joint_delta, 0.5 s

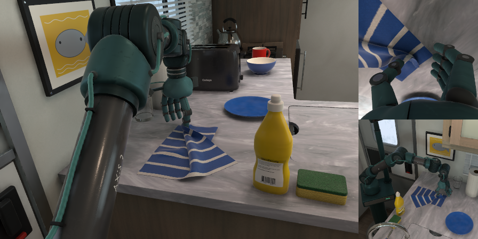R joints -53 47 60 1 73 -35, 446 570 954, 0 0 -100, 4 100 0, 60, tips 0 -40 144, 35 38 146, 12 38 147, -12 38 147, -35 38 147. Camera 104 -190 1331, 37 83 -41, 90 -44 -8

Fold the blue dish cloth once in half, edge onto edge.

R547400638487462324512t500494500i500506500m500506500r500506500l500506500
